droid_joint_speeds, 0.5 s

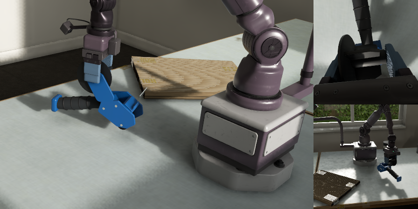R joints -49 36 -34 110 29 42 155, 361 148 898, 1 0 -100, 42 -91 0, 69. Camera -472 967 1346, 56 -72 -41, -76 -65 10

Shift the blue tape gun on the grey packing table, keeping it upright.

[-0.05, 0.04, 0.01, 0.11, 0.10, -0.12, 0.14, 0.38]
